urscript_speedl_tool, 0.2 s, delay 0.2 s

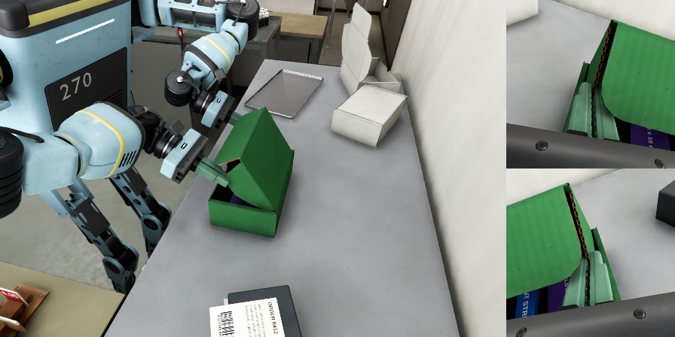R -57 459 497, 85 43 -29, -35 5 -94, 2. L 1 459 692, 88 43 -19, -19 -5 -98, 2. Base. Camera 600, 1 65 76, 100 -1 0

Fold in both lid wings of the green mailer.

speedl(in_tool([0.000, 0.000, 0.000, 0.00, 0.00, 0.00]), a=5) # right
rq_move(195) # right
speedl(in_tool([0.000, 0.000, 0.000, 0.00, 0.00, 0.00]), a=5) # left
rq_move(255) # left
set_base([0.000, 0.000, 0.00])
